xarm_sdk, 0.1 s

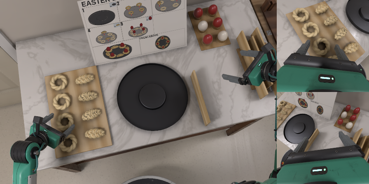R 455 -546 209, 66 32 -68, 44 -90 0, 110. L 579 120 57, 43 -57 -70, -80 -60 0, 88. Base. Camera 227 -62 1149, 29 -13 -95, -43 -90 -1
right.set_servo_cartesian([455.4, -546.5, 209.1, -179.7, -47.4, 25.6])
right.set_gripper_position(850)
left.set_servo_cartesian([578.9, 119.9, 57.3, 179.8, -45.8, -52.9])
left.set_gripper_position(680)
base.move(0.0, 0.0, 0.0)

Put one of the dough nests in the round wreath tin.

right.set_servo_cartesian([455.4, -546.5, 209.2, -179.7, -47.4, 25.6])
left.set_servo_cartesian([583.4, 115.1, 35.4, 179.8, -45.9, -52.9])
base.move(0.1, 0.0, 0.0)
